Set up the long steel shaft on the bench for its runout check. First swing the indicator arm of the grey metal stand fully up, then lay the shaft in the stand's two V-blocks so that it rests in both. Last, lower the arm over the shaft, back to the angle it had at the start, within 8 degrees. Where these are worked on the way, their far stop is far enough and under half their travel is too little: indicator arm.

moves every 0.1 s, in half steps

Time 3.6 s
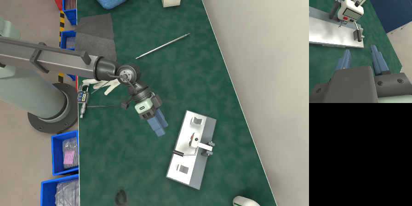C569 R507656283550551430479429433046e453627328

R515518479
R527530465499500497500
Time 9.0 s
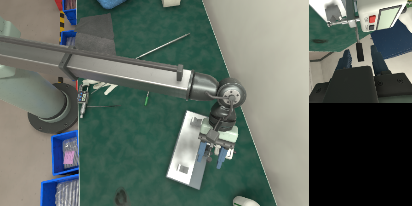C569 R541643256488570429593483468046e523606303

R501488513
R502474528
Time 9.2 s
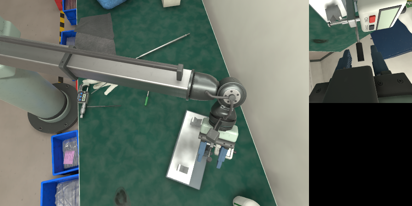C569 R541642257488570429593483468046e523605304

R502462550
R501460569
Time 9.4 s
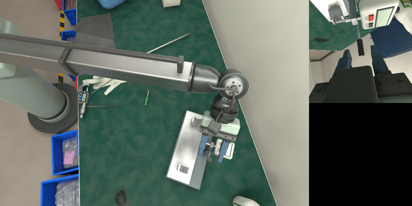C569 R541639262489570429593483468046e523601308

R494470590504502498500
R485488604507506497500
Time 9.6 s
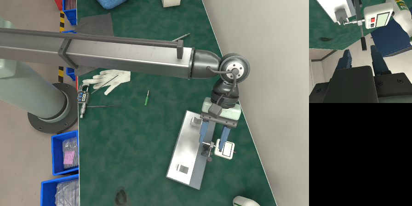C569 R541635272489571430593483468046e523598317

R477502608511508495500
R476510610515512493500
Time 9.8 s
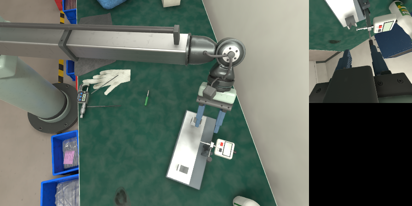C569 R538635284488573433592483464046e521596327

R472516607516514491500
R472522612518516491500
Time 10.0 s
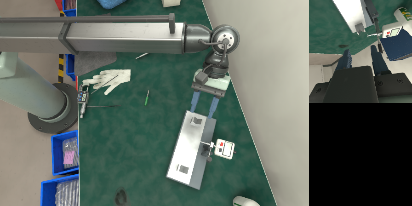C569 R535637296487577438589482459046e518596335

R471524606521518490500
R472526607521518490500
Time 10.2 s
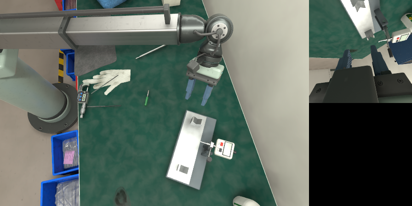C569 R532639308486582445585482451046e515596342

R471526609520518489500
R471526609520516489500
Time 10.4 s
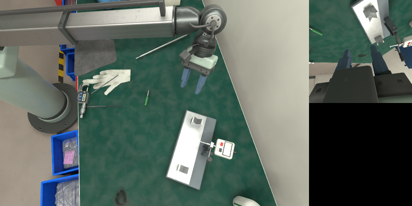C569 R529642320486587452581482444046e512596350

R471524606521516490500
R472524607521518490500
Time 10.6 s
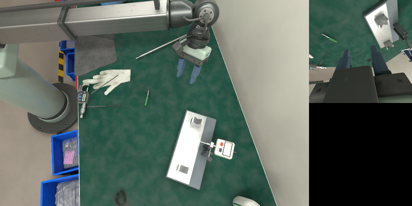C569 R526645332487591460577484438046e508596356

R471524609521518490500
R471524609520516489500
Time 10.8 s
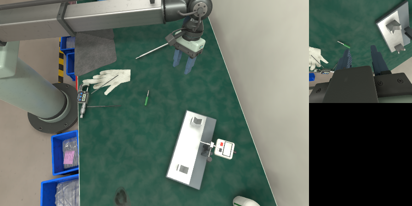C569 R523648344488594468572486432046e505597363

R472524607520516489500
R473524610521518490500
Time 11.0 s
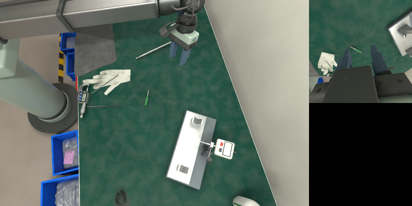C569 R519650356491596475567488427046e500598370

R473524610521518490500
R472524607520516489500
